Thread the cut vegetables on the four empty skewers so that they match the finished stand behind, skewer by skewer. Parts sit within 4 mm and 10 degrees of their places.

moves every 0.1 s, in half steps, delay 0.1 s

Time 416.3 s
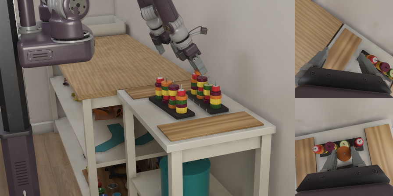C519 R548621676548586516532500405043e488514641 L520617737537587533568500426094e468505708

hold
L497498497
hold
R503498499
R514498503
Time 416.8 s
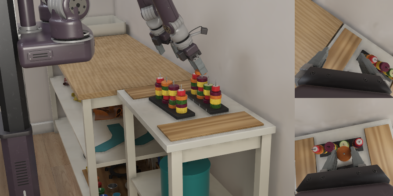C519 R548621676548586516532500405043e488514641 L520617736537587533568500426094e468505708

R525500507
R534502511
R533504510
R523506507
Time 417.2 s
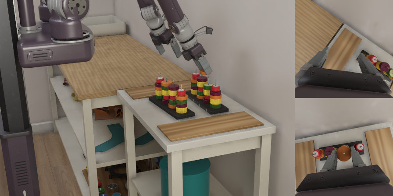C519 R554622678547587516532500405043e492515643 L520617736537587533568500426094e468505708

R512508502
R504508500
R500510500
R498516499
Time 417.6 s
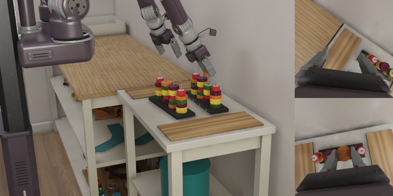C519 R557624679547587516532500405043e495518644 L520617736537587533568500426094e468505708

R496526499
R497536497
R499536497
R497528497
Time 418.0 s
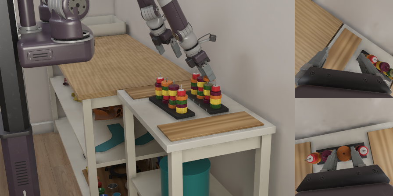C519 R557630679547587516532500405043e495523644 L520617736537587533568500426094e468505708

R496516499
R498508499
R498504499500500500508
hold
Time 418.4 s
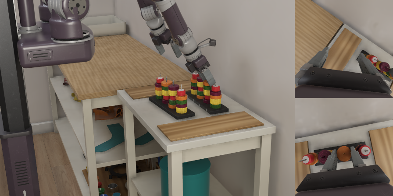C519 R557634679548587516532500405045e495528644 L520617736537587533568500426094e468505708

R497498497
hold
hold
hold
R491486496
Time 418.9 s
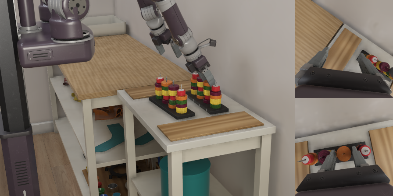C519 R557634679547587516532500405051e496528645 L520617736537587533568500426094e468505708

R484472492
R478456475
R476448455500502500540
R486450424500510500540
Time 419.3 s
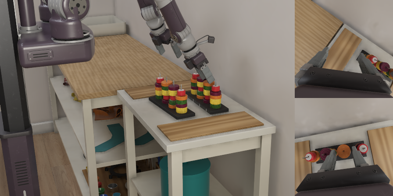C519 R554629677548586516532500405051e493523643 L520617737537587533568500426094e468505708

R497458399499522502529
R505468391499532502500
R505474395500538500500
R506476398500540500500
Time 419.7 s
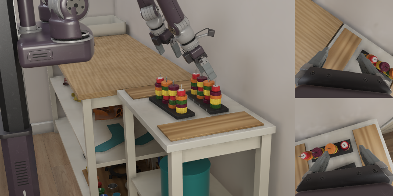C519 R553620660549587510519500402094e490513633 L520617736537587533568500426094e468505708

R505476395497540501500
R504482399497532501500
R505488408500520500500
R504496427500510500500
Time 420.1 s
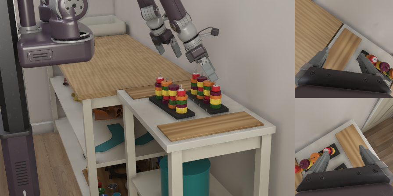C519 R555616639550587497494500400094e490508625 L520617736537587533568500426094e468505708

R503502448
R500510472
R498510489
R497506497
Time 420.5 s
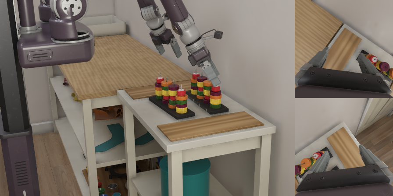C519 R556616628550587495489501401094e490508618 L520617736537587533568500426094e468505708

hold
hold
hold
hold
hold
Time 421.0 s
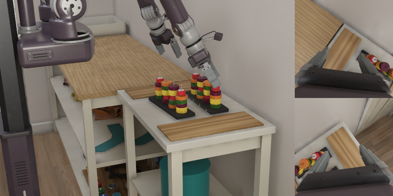C519 R556617628550587495489500401094e490509618 L520617736537587533568500426094e468505708

R497500501
hold
hold
hold
hold
